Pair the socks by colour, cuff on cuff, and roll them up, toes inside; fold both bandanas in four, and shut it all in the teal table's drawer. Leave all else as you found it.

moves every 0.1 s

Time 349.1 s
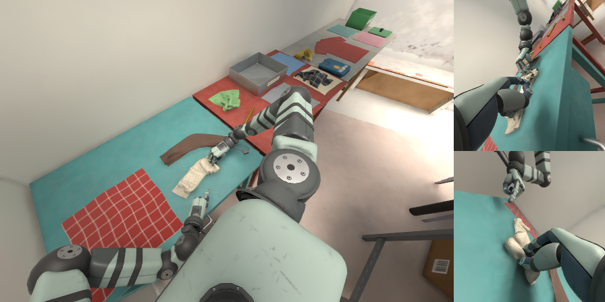C558 R484669336461588472429452449005t512528606i518545606m503544608r489544602e554581346 L475666289502593537495537407000t527435580i525407602m505466553r492468549e412603238 E448558

Rt500507498i499494498m500496497r500494500
Rt501513496i499493497m501494496
Rt502519494i499491496m501493496
Rt502520494i499490496m501493497
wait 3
R499497499504500495500
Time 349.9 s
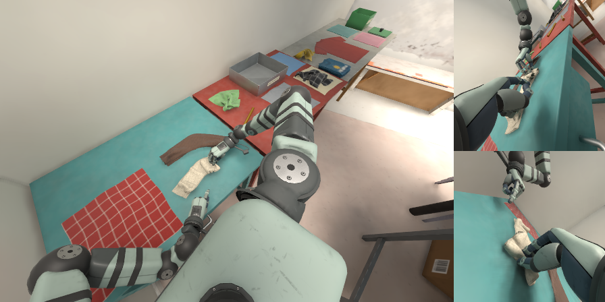C558 R484669336461588472429452449003t512527606i518542605m503543607r489540603e554581346 L475666289502593537495537407000t527435580i525407602m505466553r492468549e412603239 E448558

R499494499507500491500
R498492498508499490500e508487498
R498492498507499489500
R498492498507499489500
R498492497508499489500
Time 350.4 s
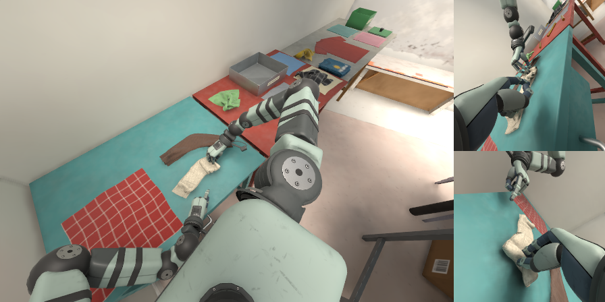C558 R484666336479596484423473442003t512526606i518542605m503543607r489540603e557575345 L475666289502593537495537407000t527435580i525407602m505466553r492468549e412602238 E448558

R496492496508499489500
R494492494508499489500
R493492493508499489500
R493492493508499490500
R493492493509499490500
